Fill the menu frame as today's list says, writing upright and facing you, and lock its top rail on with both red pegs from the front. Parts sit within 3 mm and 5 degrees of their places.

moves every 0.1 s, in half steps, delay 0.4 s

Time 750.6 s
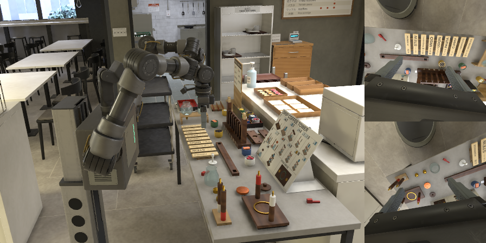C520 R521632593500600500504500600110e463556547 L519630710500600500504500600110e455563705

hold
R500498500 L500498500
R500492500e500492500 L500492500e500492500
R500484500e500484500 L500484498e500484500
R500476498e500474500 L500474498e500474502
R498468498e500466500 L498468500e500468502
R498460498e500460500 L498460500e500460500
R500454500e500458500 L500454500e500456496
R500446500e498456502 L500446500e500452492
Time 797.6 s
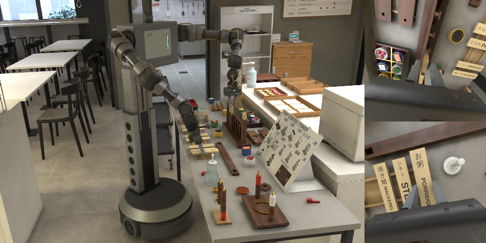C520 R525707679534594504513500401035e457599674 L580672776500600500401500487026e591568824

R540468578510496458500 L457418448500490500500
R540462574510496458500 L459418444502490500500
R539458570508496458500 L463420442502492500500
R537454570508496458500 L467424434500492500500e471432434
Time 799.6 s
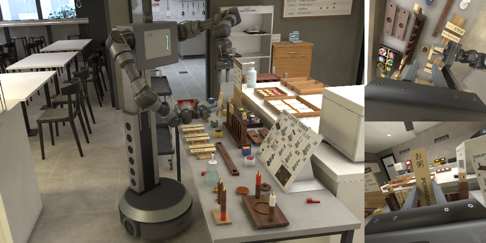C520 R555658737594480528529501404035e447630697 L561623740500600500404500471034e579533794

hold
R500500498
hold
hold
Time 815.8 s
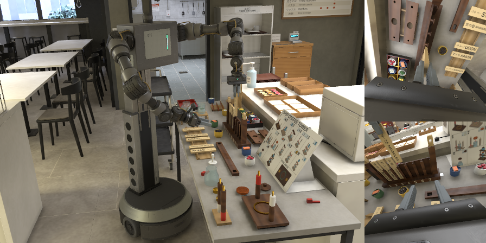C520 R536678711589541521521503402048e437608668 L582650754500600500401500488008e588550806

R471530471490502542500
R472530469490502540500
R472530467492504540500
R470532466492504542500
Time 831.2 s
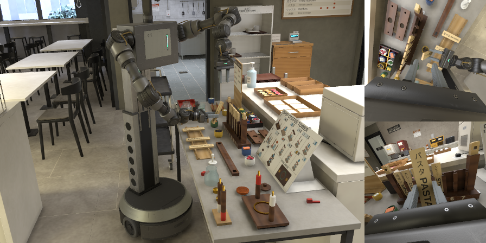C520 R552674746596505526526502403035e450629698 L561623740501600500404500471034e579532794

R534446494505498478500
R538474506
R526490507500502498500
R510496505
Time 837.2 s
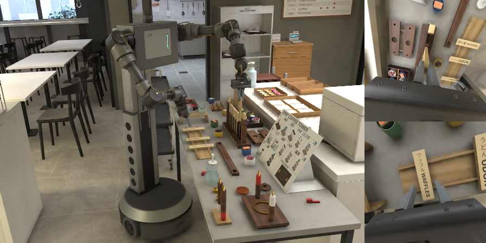C520 R509704777533594504513500401048e453636716 L585650731500600500401500488008e578551785

R508526502 L500534504
R510536503 L500548504
R512538503 L500554500
R512532503 L500570500
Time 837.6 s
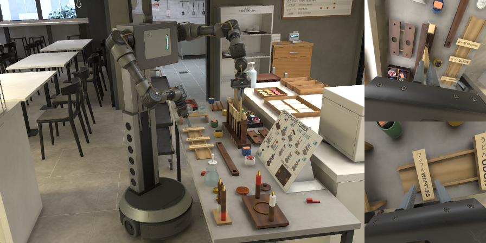C520 R509704777533594504513500401048e453636715 L585650731500600500401500488008e578551785

R508524500500500500460 L500588500
R504514500500500500460 L500588500
R502504500500500500460 L500572500
R500500502500500500460 L500546500
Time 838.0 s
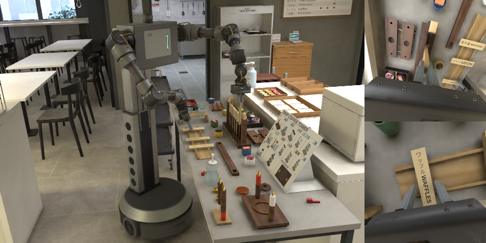C520 R511711777533594504513500401048e455635716 L585660731500600500401500488008e578557784

R498500500500500500490 L500526502500500500518
R498500500500500500490 L498510500
R498498500500500500490
hold
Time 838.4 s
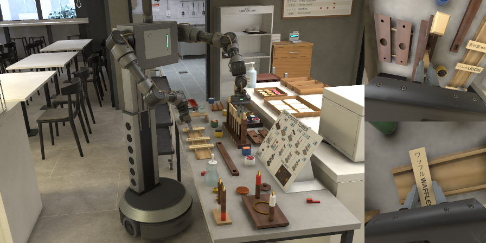C520 R512714777533594504513500401035e457634717 L585678731500600500401500488008e574572780

R500500500
hold
hold
hold
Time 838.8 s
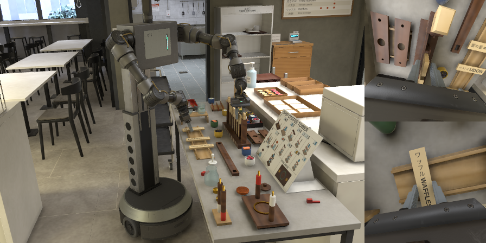C520 R512713778533594504513500401035e457634717 L585679731500600500401500488026e573573780

hold
R500472500 L500476500
R504446498502500496500 L500450500500498500508
R531432490503498484500 L496420502
R559438479505496472500e513470447 L486410509500498500500
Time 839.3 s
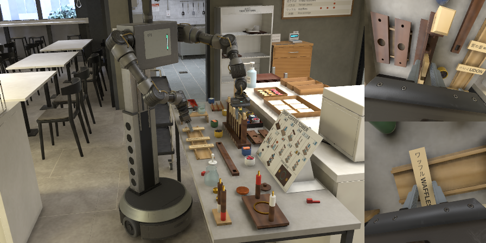C520 R512714778533594504513500401035e457634717 L585679731500600500401500488026e573573780

R576444472508496464500 L473404517500496500500
R578450472510496460500 L461408524502492500500
R580452472508496458500 L455408524502490500500
R580454472508496458500 L453406520500488500500
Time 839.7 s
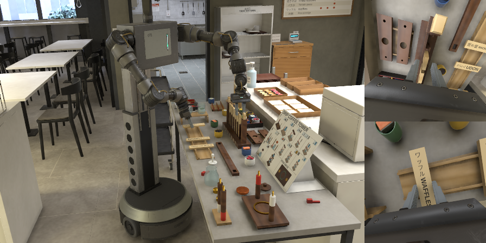C520 R516703776539592506514500401035e457631711 L584668732500600500401500487034e577562784

R578454472510496458500 L449406517500488502500
R576456472510496458500 L447410515502488502500
R571458474508496458500 L447418513502488500500e494440510
R569458475508496458500 L447426511502490500500e488436505
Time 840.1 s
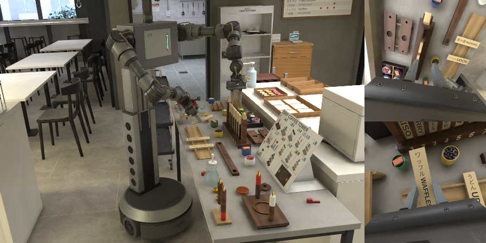C520 R529694771559580511517502401035e461624702 L578651735501600500401501483034e580552789

R563462479508496458500e487520511 L455444510500492502500e488448503
R555466485510496458500e477534521 L468460506500494502500e492466502
R534476492508496458500e475542529 L484480503e496486500
R516480495508496458500e468548532 L494492502
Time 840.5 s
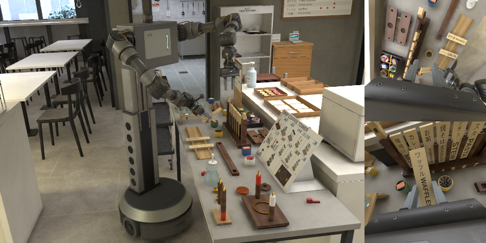C520 R547685765580557518520503402035e465617698 L566631739501600500403501474034e580537793

R503472484510496460500e459548522
R498458464510498460500
R497446450510498460500
R497440442510498458500
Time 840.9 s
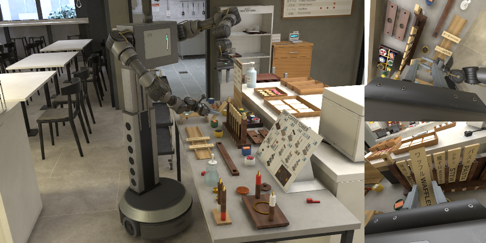C520 R556679763591534523524503403035e462622701 L561623740500600499404500471034e579532794

R501434438510496458500
R503432434510498460500
R507432438510498462500
R511436446508498464500
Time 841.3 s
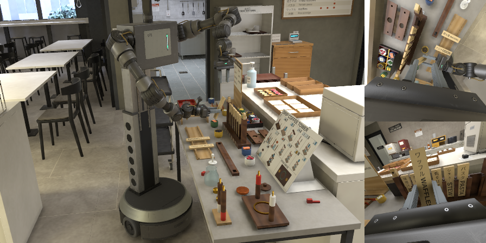C520 R556671757596506527527502404035e455629703 L561623740500600500404500471034e579532794

R521454471505498476500
R532476496
R526490507
hold
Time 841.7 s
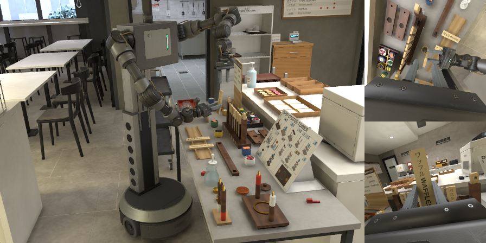C520 R557657744593477528529501404035e452631703 L561623740500600500404500471034e579532794

hold
hold
R500500500
hold
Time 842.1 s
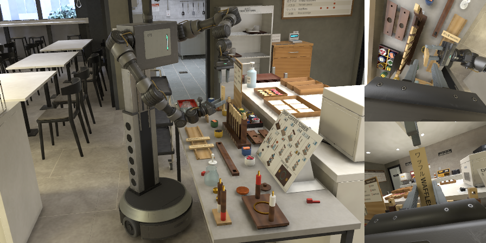C520 R562651741590467528530500405035e456631708 L561623740500600500404500471034e579532794

hold
hold
hold
L498526500
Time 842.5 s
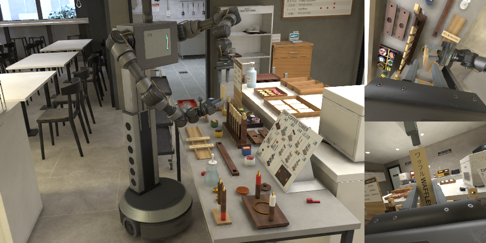C520 R562651740590467528530500405035e456631708 L561623740500600500404500471034e579532794

L500552500
L500562502502498500500
L502550500
L500530500
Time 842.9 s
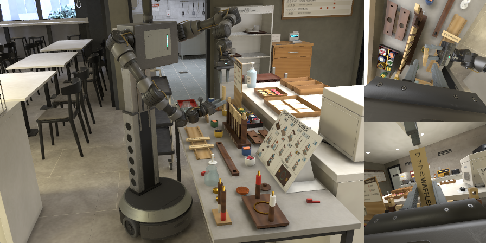C520 R562651741590467528530500405035e456631708 L561623740500600500404500471034e579532794

hold
hold
L498498502500500500466
L500500500
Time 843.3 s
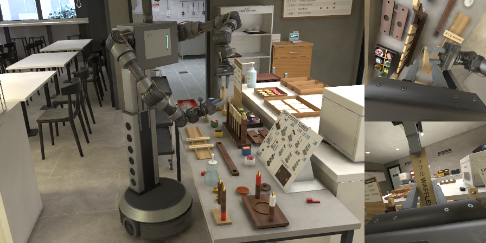C520 R562651741590467528530500405035e456631708 L561634740500600501405500470034e580539792

hold
hold
hold
hold
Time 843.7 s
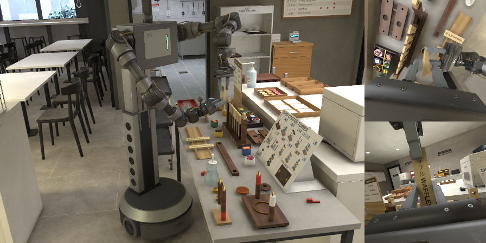C520 R562651741590467528530500405035e456631708 L561635740500600501405500470034e580540792

R498498500500500500513
hold
R500500500
hold
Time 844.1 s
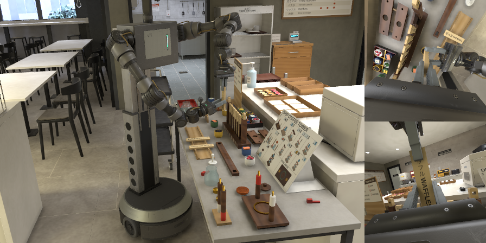C520 R562651741590467528530500404035e456631708 L561636740500600501405500470008e580541791

R496500500 L504498500
R474498491 L524498501
R449496477500500500480 L550496495498504500500
R434480451502504504500e459474408 L568494467498512500500
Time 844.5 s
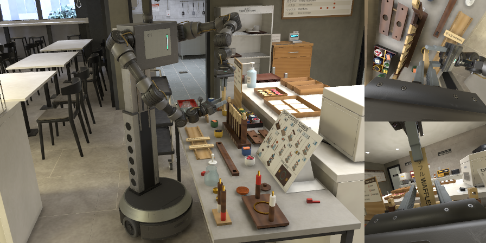C520 R562651741590467528530500404048e456631708 L561636740500600501405500470008e580541792

R435464431505506510500 L571488436500518498500
R438450415507506512500 L570470417500520498500
R438448411507506512500 L566460419500518498500
R440444411507508512500 L555486433500514498500
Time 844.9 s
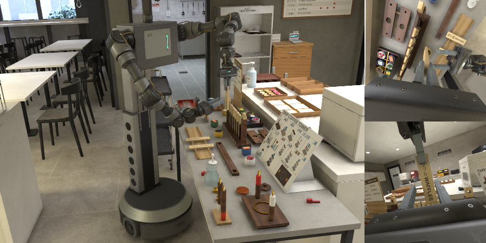C520 R555650738590468528529500404045e452631703 L568635740500600500404500472008e581540793

R442444415507508514500e438430413 L542532454500512500500
R444444417507508514500e436426421 L525576475
R444444419507508514500e432424428 L512594493
R440444423509508514500 L502588500
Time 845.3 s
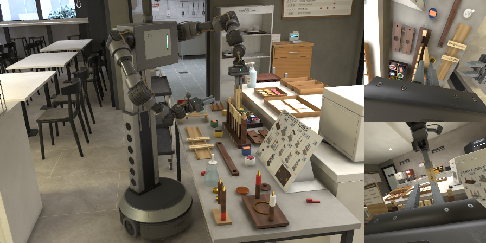C520 R543640720594475521524507403028e442620680 L582630724500600501401500484008e575539783

R436442423509508514500e403434447 L498562502
R432440424509508514500 L496530502
R430438424507508514500 L496510502
R432440428507508514500
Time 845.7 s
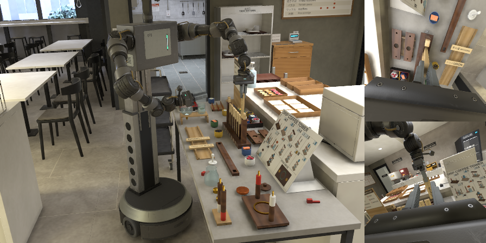C520 R531629703598484514516515402028e428605663 L587644719499600501401500488008e570549774

R432440428507508514500
R431440430509508516500
R431442432509508516500e384426506
R427440432509510516500e383424516
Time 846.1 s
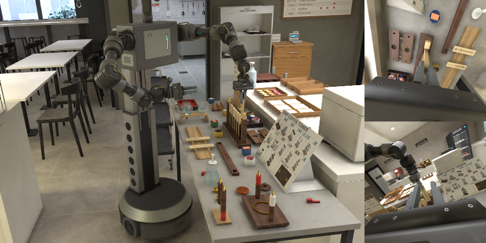C520 R517617688600494507509522403028e408590653 L586650719500600500401500488008e570555773

R425442434507510516500
R425442432509510516500
R425444432509510518500
R423446434509510518500
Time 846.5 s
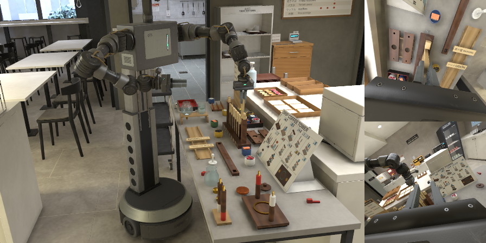C520 R503605673600505501499529404028e385573652 L587650719500600501401500488008e570555773

R419446434509510518500
R417452436511510521500
R413454436511510523500
R415460440511510523500
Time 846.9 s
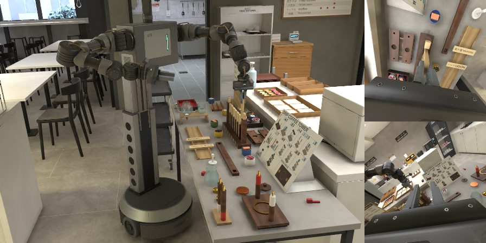C520 R487593660598517494489534407028e362561659 L586650719500600501401500488008e570555773

R419466444509510520500
R436474457507510516500
R455482470505506512500
R479492485504502508500
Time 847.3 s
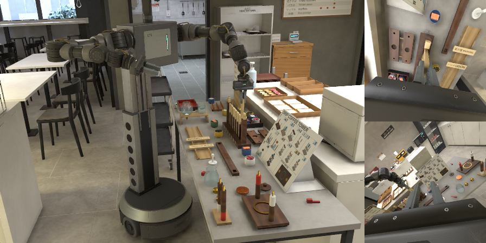C520 R467582645594533489475539411028e342559673 L586650719500600501401500488008e570555773

R494498494
hold
R502500500
hold
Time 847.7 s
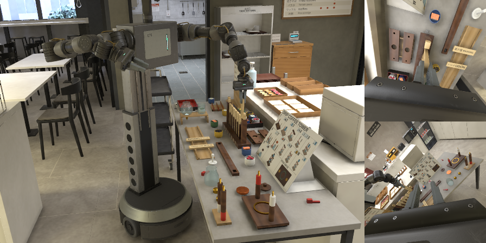C520 R457578638590541486468540414028e339560676 L586650719500600501401500488008e570555773

hold
L500516500
L502534500
L502548502
L502554500
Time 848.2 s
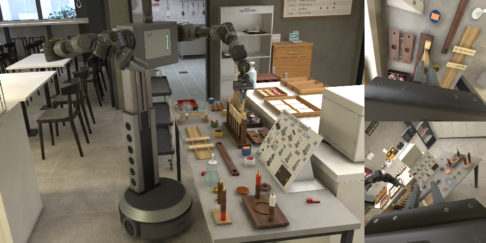C520 R457578638589542486468540414028e339559675 L586650719500600501401500488008e570555773

L502570500
L500588500
L500586500
L500574500e473570489
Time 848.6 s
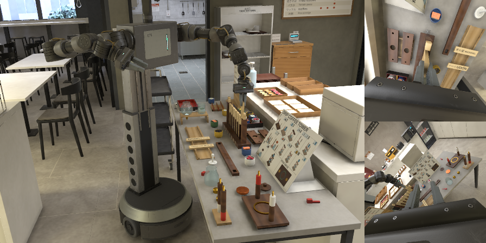C520 R457578638589542486468540414028e339559675 L587656720500600501401500488008e569559772

L500546500e480550495
L500528502500500498518e486530497
Le494512500
L500502500
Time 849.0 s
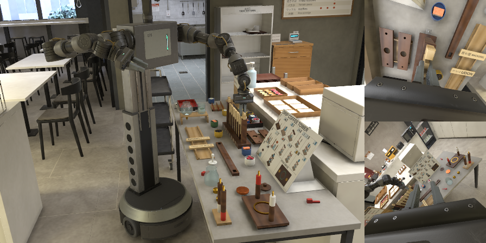C520 R457578638589542486468540414028e339559675 L587672720499600501401499488008e565572769

hold
hold
hold
hold
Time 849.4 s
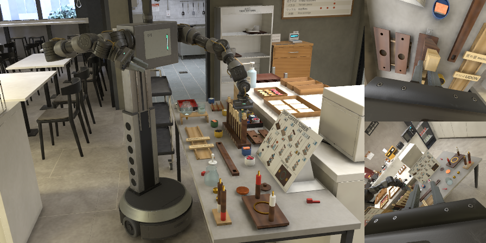C520 R457578638589542486468540414028e339559675 L587679720500600501401500488021e561579768

hold
L500494500
L500472500
L498446502500498500530
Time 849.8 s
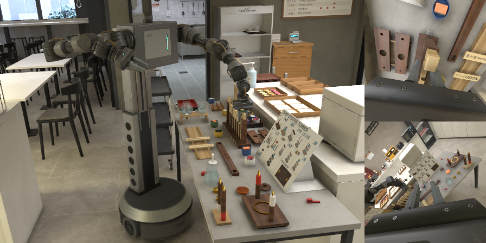C520 R457578638589542486468540414028e339559675 L587679720500600501401501488026e561579768

L492418508500496500500
L479404517500494500500
L464402532500488500500
L450408542500482502500
L444410543500478502500
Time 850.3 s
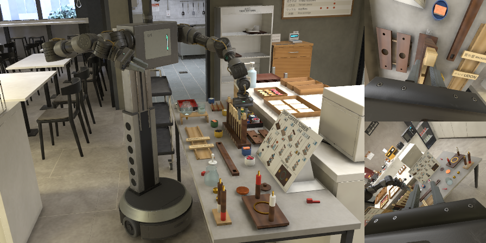C520 R457578638590542486468540414028e339559675 L587674719501600501401501488029e564575769

L442410541500478500500e526424543
L442408537500476500500e514410535
L442406537502474502500e505408528
L444406535502472502500e497412524
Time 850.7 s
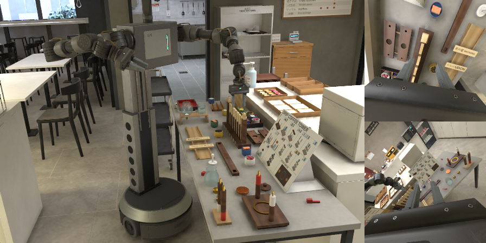C520 R457578638590542486468540414028e339559675 L580655725501600500402501480056e575560780

L444404535502472502500e491412524
L446404533502472502500e485412523
L448402533502470502500e481410525
L448400531502468502500e479414527
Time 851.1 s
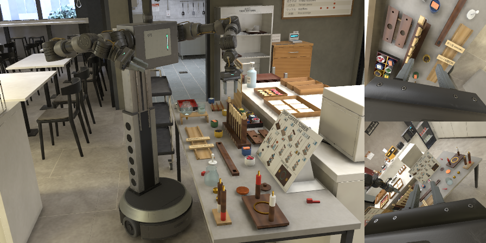C520 R457578638590542486468540414028e339559675 L568636732501600499407501464056e579543788

L450402530502468502500e471412529
L455400528502466500500e468416532
L459396528500466500500e468420536
L463398528500466502500e462418540
